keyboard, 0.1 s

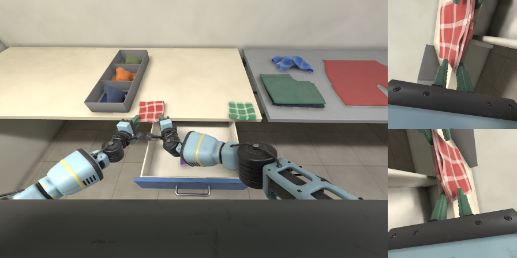R -165 545 461, -42 23 88, 0 -97 25, 20. L -280 545 456, 16 24 96, -1 97 -24, 18. Base. Head 0 54. Camera 1351, 0 81 59, 100 0 0

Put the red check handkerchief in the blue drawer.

L> r1
